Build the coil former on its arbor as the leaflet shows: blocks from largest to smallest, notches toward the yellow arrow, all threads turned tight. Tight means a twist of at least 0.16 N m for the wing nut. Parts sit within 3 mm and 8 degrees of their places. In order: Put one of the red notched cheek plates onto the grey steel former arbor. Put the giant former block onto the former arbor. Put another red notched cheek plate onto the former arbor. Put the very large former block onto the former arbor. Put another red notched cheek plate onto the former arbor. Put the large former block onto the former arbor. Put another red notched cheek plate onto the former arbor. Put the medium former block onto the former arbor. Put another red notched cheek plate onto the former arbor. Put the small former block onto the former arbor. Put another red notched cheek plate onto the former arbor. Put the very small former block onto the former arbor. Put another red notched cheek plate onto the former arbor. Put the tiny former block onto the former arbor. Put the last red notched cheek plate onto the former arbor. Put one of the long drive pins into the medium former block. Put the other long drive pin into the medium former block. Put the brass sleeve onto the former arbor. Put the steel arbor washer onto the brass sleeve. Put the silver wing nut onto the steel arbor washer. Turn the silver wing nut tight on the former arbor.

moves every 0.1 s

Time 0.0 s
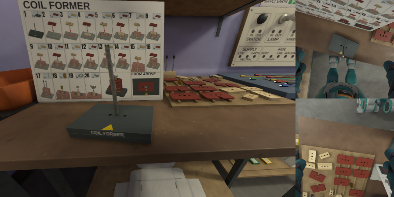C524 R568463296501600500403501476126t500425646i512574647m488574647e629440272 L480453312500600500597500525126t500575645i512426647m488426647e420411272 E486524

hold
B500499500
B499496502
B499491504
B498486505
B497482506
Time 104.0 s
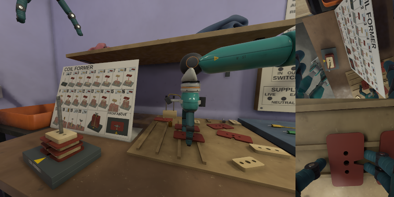C506 R534542329500600501531499595062t500460645i512539646m488539646e601477296 L418449338504599514560486579126t500575645i512426647m488426647e392428269 E497506

Rt500505500i500495500m500495500
Rt500505500i500495500m500495500
Rt500505500
Rt500501500i500500501m500500501
Rt500509498i500493499m500494499
Rt500518496i500486498m500487498
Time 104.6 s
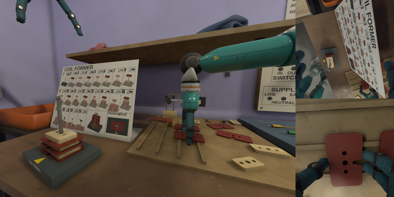C506 R534542329500600501531499595053t500466645i512536647m488536646e601477296 L418449338504599514559486579126t500575645i512426647m488426647e392428269 E497506

Rt500523493i500481496m500481496
hold
Rt500523493i500480495m500480496
hold
hold
R500493500
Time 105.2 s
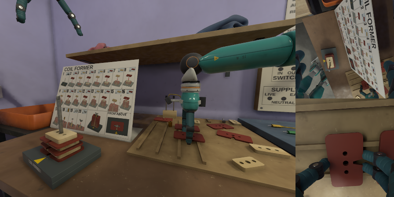C506 R534542329500600501531499595050t500468645i512535646m488535646e601477296 L418449338504599514559486579126t500575645i512426647m488426647e392428269 E497506

R499484500499501500500
R495478499500505500500
R490478497500511500500
R483484496499521500500e488491507
R479492496499529500500e484494509
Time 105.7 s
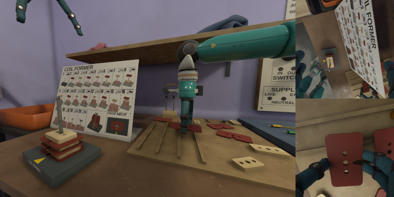C506 R530533328500600500548500588050t500468645i512535646m488535646e598472298 L418449338504599514560486579126t500575645i512426647m488426647e392427269 E497506

R477496495499533499500
R476497494499534499500
R475496494500533500500
R475497494500533500500
R475496494500533500500
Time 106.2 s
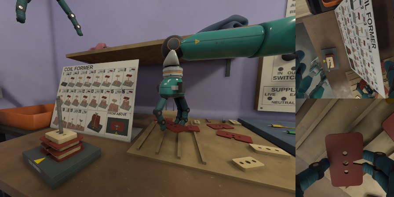C506 R517531325500600500590500544050t500468645i512535646m488535646e588472303 L418449338504599514559486579126t500575645i512426647m488426647e392428269 E497506

R476497494500533500500
R476497494500534499500
R476497494499534499500
R475496494499533500500
R475497494500533500500
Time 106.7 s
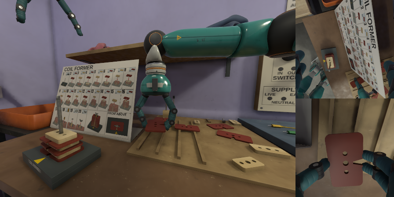C506 R503529322500600499599500483050t500468645i512535646m488535646e576472306 L418449338504599514559486579126t500575645i512426647m488426647e392428269 E497506

R475497494500534500500
R476497494500534500500
R476497494500533499500e478494503
R476497494499533499500
R475496494499533500500
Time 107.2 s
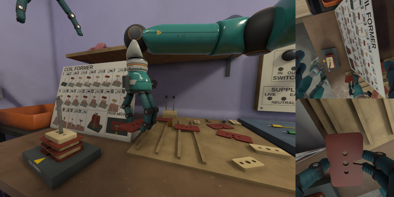C506 R490528319500600500570499428050t500468645i512535646m488535646e564470308 L418449338504599514560486579126t500575645i512426647m488426647e392428269 E497506

R475497494500533500500
R476496494500533500500
R477495494500534500500
R478493495500534500500
R479491495499533499500
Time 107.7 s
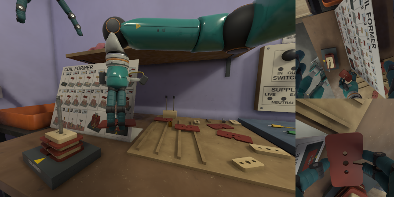C506 R477525316500600500514500401050t500468645i512535646m488535646e552469309 L418449338504599514560486579126t500575645i512426647m488426647e392428269 E497506

R478487495499531499500
R476481494500528500500
R475470493500522500500
R473460493500517500500
R471458493500515500500
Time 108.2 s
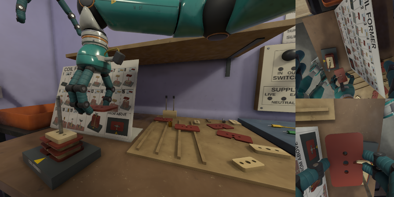C506 R464512313500600500468500405050t500468645i512535646m488535646e538460306 L418449338504599514560486579126t500575645i512426647m488426647e392428269 E497506

R469461492500513500500
R467474492500508500500
R466486492
R472496493500501500500
R479500495
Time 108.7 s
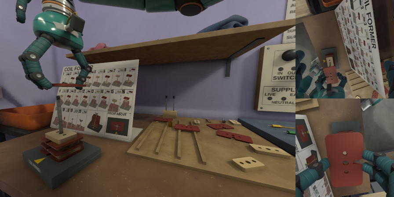C506 R447499309500600500455500411050t500468645i512535646m488535646e520453298 L418449338504599514559486579126t500575645i512426647m488426647e392428269 E497506

R489502498
hold
hold
hold
hold
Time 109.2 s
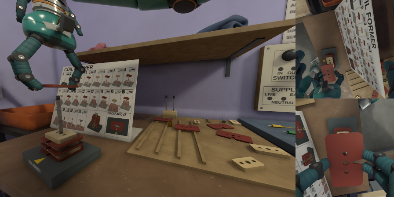C506 R444500308500600500455500411050t500468645i512535646m488535646e517453296 L418449338504599514560486579126t500575645i512426647m488426647e392428269 E497506

R501505500499501501500
R501511501
R501513501499501500500
R500512500
R500510500
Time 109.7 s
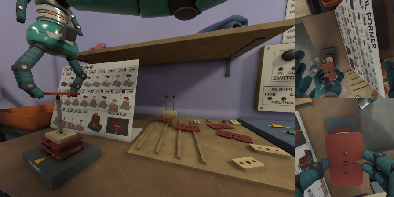C506 R444505308499600499454499411050t500468645i512535646m488535646e518456297 L418449338504599514559486579126t500575645i512426647m488426647e392428269 E497506

R500509500
R500509500
R500508500
hold
R500505500500500500500
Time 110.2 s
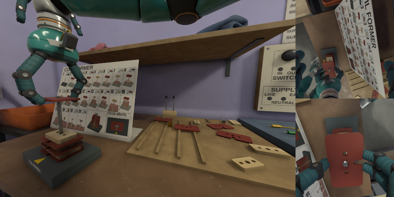C506 R444508309499600499454499411050t500468645i512534646m488535646e518458298 L418449338504599514560486579126t500575645i512426647m488426647e392428269 E497506

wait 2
R500502500
R501500500
R501500500
hold
R500500500
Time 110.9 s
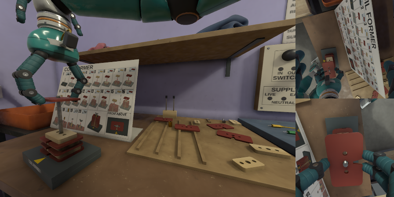C506 R445508308499600499454499411050t500468645i512534646m488535646e519458298 L418449338504599514559486579126t500575645i512426647m488426647e392428269 E497506

R499500500
hold
R500501499
R501501499
R501501500
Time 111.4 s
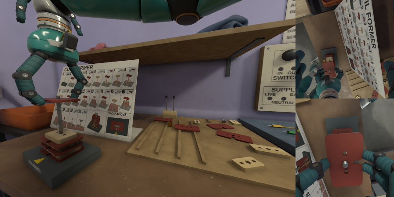C506 R445508308499600499454499411050t500468645i512534646m488535646e519458298 L418449338504599514559486579126t500575645i512426647m488426647e392428269 E497506

R500502500
R500503500
R500503500
hold
hold
hold
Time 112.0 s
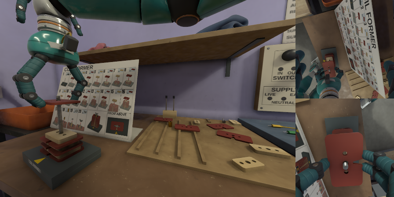C506 R445509308499600499454499411050t500468645i512534646m488535646e519458298 L418449338504599514560486579126t500575645i512426647m488426647e392428269 E497506

R500505500
R500512500
R499519500
R500523500
R500524500
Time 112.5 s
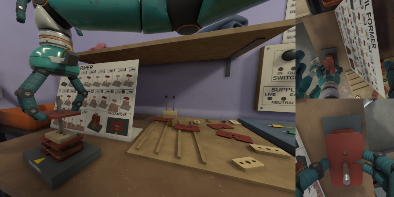C506 R444518308499600499454499411050t500468645i512534646m488535646e519462299 L418449338504599514559486579126t500575645i512426647m488426647e392428269 E497506

R500524500
R500522500
R500519500
R500513500
R500509500t500517496i500485497m500485497
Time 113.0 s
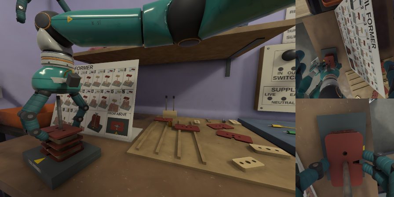C506 R444528308499600499454499411050t500468645i512534646m488535646e520468300 L418449338504599514559486579126t500575645i512426647m488426647e392428269 E497506

R500505500t500506499i500495499m500495499
Rt500499500i500501500m500501500
Rt500498500i500502500m500502500
Rt500497500i500503500m500503500
Rt500497500i500504500m500504500
Rt500493500i500506500m500506500
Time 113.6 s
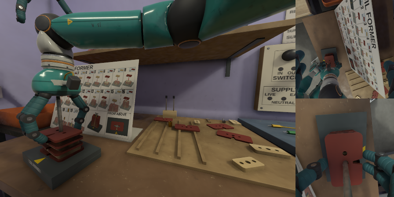C506 R444528308499600499454499411057t500463645i512538646m488538646e520469300 L418449338504599514559486579126t500575645i512426647m488426647e392428269 E497506

Ri500504500m500503500
hold
hold
hold
hold
R503493499
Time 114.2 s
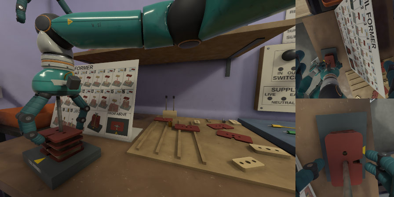C506 R445528308499600499454499411067t500458645i512541646m488541646e520469300 L418449338504599514559486579126t500575645i512426647m488426647e392428269 E497506

R508486496
R520482490
R534483486t500504500i500496500m500496500
R545487488t500511500i500489500m500489500
R550493492500499500500t500506500i500495500m500495500
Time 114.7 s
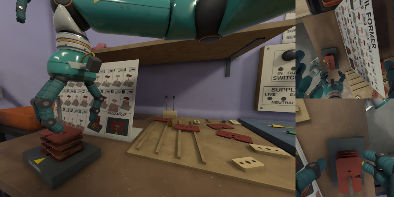C506 R461520303498600499454499411054t500464645i512536646m488535646e534464305 L418449338504599514560486579126t500575645i512426647m488426647e392428269 E497506

R552500498t500502500
R553504502500499499500t500501500i500499500m500499500
R553506504t500510498i500493499m500492499
R553506505499498499500t500503500i500497500m500497500
R552507505t500503500i500498500m500498500
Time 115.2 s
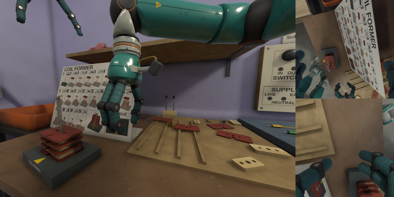C506 R489522304498600499456499410044t500470645i512531646m488531646e562465308 L418449338504599514559486579126t500575645i512426647m488426647e392428269 E497506

R552507505500499499500t500509498i500492499m500492499
R552506505500499499500t500502500i500499500m500499500
R553506505500498499500t500497501i500500501m500501501
R553507504
R552506504500499500500e550497476
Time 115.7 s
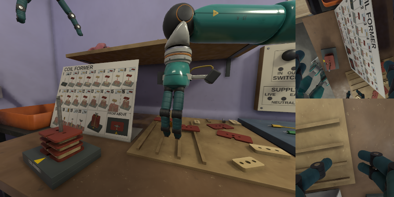C506 R518526306499600499459499409043t500470645i512530647m488530647e591467301 L418449338504599514559486579126t500575645i512426647m488426647e392428269 E497506

R551506505500498500500e547495473
R552506505
R552507504500499499500
R552505505501499499500
R552506505501498499500
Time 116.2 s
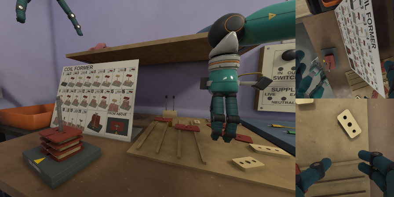C506 R546529309499600500461499408044t500469645i512530647m488530647e615465284 L418449338504599514559486579126t500575645i512426647m488426647e392428269 E497506

R552506505
R552506505500499499500
R551506505500499500500
R549508504500499500500
R546509504500499499500
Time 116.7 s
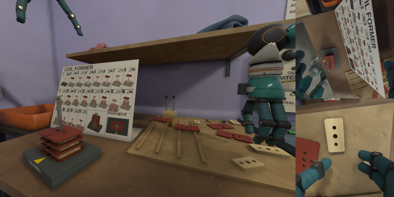C506 R574533311499600500463499407044t500469645i512530647m488530647e628461263 L418449338504599514559486579126t500575645i512426647m488426647e392428269 E497506

R534508503
R521506502
R510503501
R503501500
hold
hold
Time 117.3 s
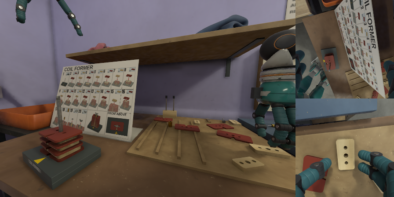C506 R582535311500600500464500407044t500469645i512530647m488530647e631459257 L418449338504599514559486579126t500575645i512426647m488426647e392428269 E497506

R499506500
R499511499
R499514499
R499515499
R499513499
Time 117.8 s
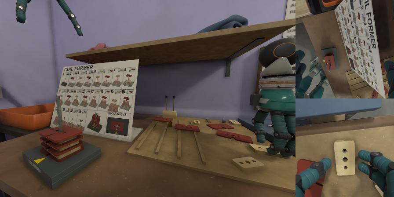C506 R582541311500600499464500407044t500469645i512530647m488530647e631461259 L418449338504599514559486579126t500575645i512426647m488426647e392428269 E497506

R499509500
R500505500
R500503500t500504500i500496500m500495500
Rt500505500i500495500
Rm500495500
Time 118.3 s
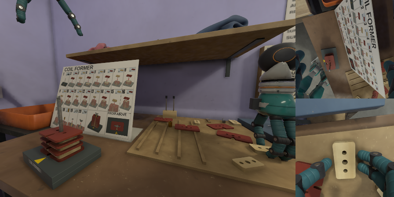C506 R582542311500600500464500407040t500471645i512528647m488528647e631462259 L418449338504599514560486579126t500575645i512426647m488426647e392428269 E497506

Rt500505500i500495500m500495500
Rt500505500i500495500m500495500
Rt500505500i500495500m500495500
Rt500502500i500495500m500495500
Rt500504499i500497499m500497499
Rt500513496i500491497m500491497
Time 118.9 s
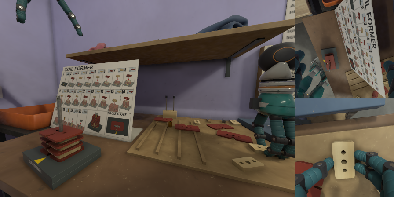C506 R582542311500600500464500407033t500473646i512523647m488523647e631462259 L418449338504599514559486579126t500575645i512426647m488426647e392428269 E497506

Rt500522492i500485495m500485495
Rt500524491i500484495m500484495
Rm500483494
Ri500484495
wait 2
R500494499
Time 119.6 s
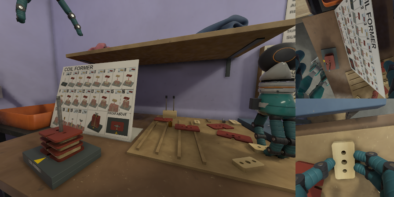C506 R582542311500600500464500407029t500476645i512522646m488522646e631462259 L418449338504599514559486579126t500575645i512426647m488426647e392428269 E497506

R497485498
R483477499e496494506
R468475499e492496516
R456478499500501500500
R450481499
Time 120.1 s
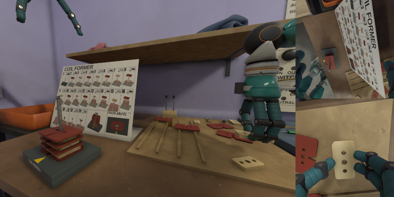C506 R567531311500600500463500407029t500476645i512522646m488522646e627460265 L418448338504599514559486579126t500575645i512426647m488426647e392427269 E497506

R447482499500501500500
R446483498499502500500
R446483498
R446483499e463499539
R446482499500501501500e460495536
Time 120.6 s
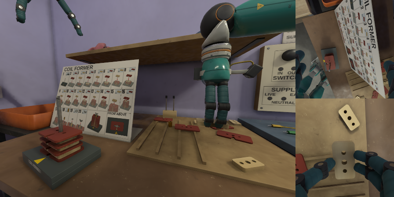C506 R540522310500600500461500408029t500476645i512522646m488522646e611463287 L418449338504599514560486579126t500575645i512426647m488426647e392428269 E497506

R446482498e456496533
R446483498500501500500e454495530
R447482498500501500500
R447483498500501501500
R446483498500501501500
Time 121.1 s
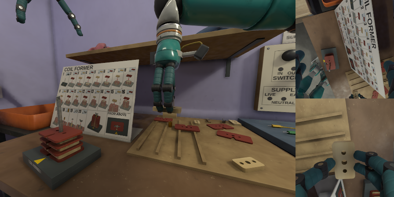C506 R511513309500600500459500409029t500476645i512522646m488522646e585460302 L418449338504599514559486579126t500575645i512426647m488426647e392428269 E497506

R446482499
R447483499499501500500
R447483498499502500500
R446483498
R446483498501501501500
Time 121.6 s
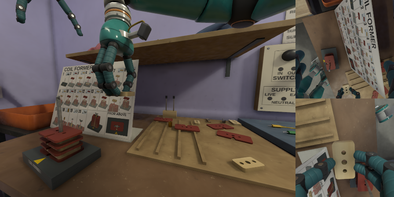C506 R478502309500600499456500410029t500476645i512522646m488522646e555454307 L418449338504599514560486579126t500575645i512426647m488426647e392428269 E497506

R446484498
R448487499500501501500
R450491499
R455497499
R461501499
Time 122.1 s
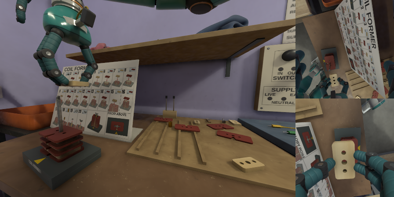C506 R452497308500600499455500411029t500476645i512522646m488522646e528451300 L418449338504599514559486579126t500575645i512426647m488426647e392428269 E497506

R469503499
R477503500
R488502500
hold
hold
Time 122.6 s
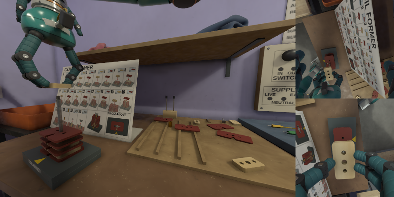C506 R444498308500600500455500411029t500476645i512522646m488522646e517451295 L418449338504599514560486579126t500575645i512426647m488426647e392428269 E497506

hold
R501505500
R501511500499501500500
R501512501
R500511500
